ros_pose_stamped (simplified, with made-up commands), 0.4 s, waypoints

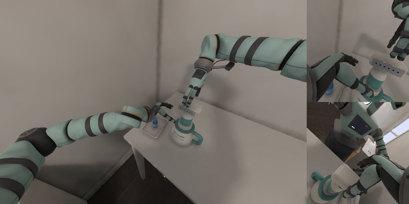R 536 -159 271, 0 0 -100, -74 67 0, 78, tips 13 -6 104, 18 85 106, 3 85 105. L 539 -85 187, 0 -87 -50, -100 0 0, 81, tips 13 8 104, 18 -86 105, 3 -87 105. Base. Head 0 26. Camera 202 0 520, 78 0 -62, 0 -100 0
right_pose: {position: {x: 0.5357, y: -0.1594, z: 0.2709}, orientation: {x: -0.403, y: 0.915, z: 0.000, w: 0.002}}
right_gripper: {position: 0.0779}
right_thumb: {thumb_x: 0.0126, thumb_y: -0.0055, thumb_z: 0.1045}
right_index: {index_x: 0.0175, index_y: 0.0848, index_z: 0.1056}
right_middle: {middle_x: 0.0034, middle_y: 0.0851, middle_z: 0.1047}
left_pose: {position: {x: 0.5385, y: -0.0854, z: 0.1868}, orientation: {x: 0.611, y: -0.612, z: 0.354, w: 0.355}}
left_gripper: {position: 0.0806}
left_thumb: {thumb_x: 0.0127, thumb_y: 0.0077, thumb_z: 0.1040}
left_index: {index_x: 0.0179, index_y: -0.0863, index_z: 0.1048}
left_middle: {middle_x: 0.0035, middle_y: -0.0869, middle_z: 0.1055}
base: {forward: 0.0000, left: 0.0000, turn_left: 0.000}
head: {pan: -0.001, tilt: 0.451}

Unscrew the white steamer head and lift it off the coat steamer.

right_pose: {position: {x: 0.5360, y: -0.1593, z: 0.2709}, orientation: {x: -0.403, y: 0.915, z: 0.001, w: 0.002}}
right_thumb: {thumb_x: 0.0126, thumb_y: -0.0057, thumb_z: 0.1041}
right_index: {index_x: 0.0174, index_y: 0.0847, index_z: 0.1054}
left_pose: {position: {x: 0.5385, y: -0.0935, z: 0.1573}, orientation: {x: 0.612, y: -0.612, z: 0.354, w: 0.355}}
left_thumb: {thumb_x: 0.0127, thumb_y: 0.0079, thumb_z: 0.1046}
left_index: {index_x: 0.0178, index_y: -0.0865, index_z: 0.1053}
left_middle: {middle_x: 0.0035, middle_y: -0.0872, middle_z: 0.1054}
base: {forward: 0.0001, left: 0.0002, turn_left: 0.000}
